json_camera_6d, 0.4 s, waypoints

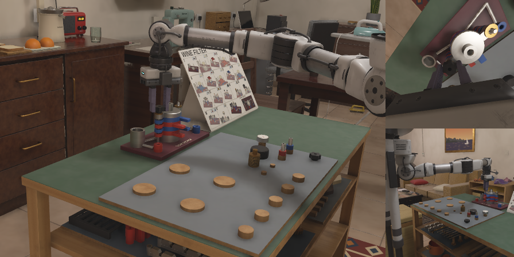R -101 -64 1380, -6 95 31, 87 -10 49, 33. Base. Camera 497, 6 -95 -31
{"arm": {"position": [-0.101, -0.064, 1.380], "rotation": [-0.498, -0.293, 0.816, 0.865, -0.104, 0.491], "gripper": 0.033}, "base": [0.000, 0.000, 0.000]}

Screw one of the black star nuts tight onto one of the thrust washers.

{"arm": {"position": [-0.101, -0.064, 1.380], "rotation": [0.403, -0.257, 0.878, 0.913, 0.175, -0.368], "gripper": 0.023}, "base": [0.000, 0.000, 0.000]}
